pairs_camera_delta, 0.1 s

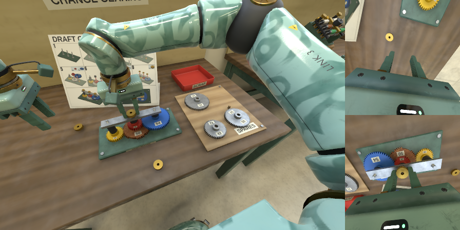R -141 -9 415, 0 66 75, -92 30 -26, 30. L -377 14 368, 0 65 76, 36 71 -61, 44. Base. Camera 411, 0 -66 -75

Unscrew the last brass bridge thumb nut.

R: position x=+0 y=-1 z=-1 rotation rx=+0.0 ry=-3.9 rz=-4.5 grip=+13 | L: position x=+0 y=+0 z=-1 | base forward=+0 left=+0 turn_left=+0.0
